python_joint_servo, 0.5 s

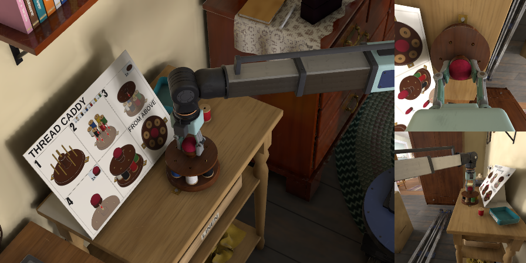R joints 48 96 157 157 0 -96 -55, 563 -574 865, 0 0 -100, -11 99 0, 42. Torso joints 528. Camera 1448 109 2207, -53 -39 -75, -53 85 -7
arm.servo_j([0.841, 1.668, 0.157, 0.157, 0.001, -1.667, -0.956])
arm.gripper.move(0.042)
torso.move(0.528)

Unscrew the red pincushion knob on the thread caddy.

arm.servo_j([0.842, 1.668, 0.157, 0.157, 0.001, -1.669, -2.100])
arm.gripper.move(0.033)
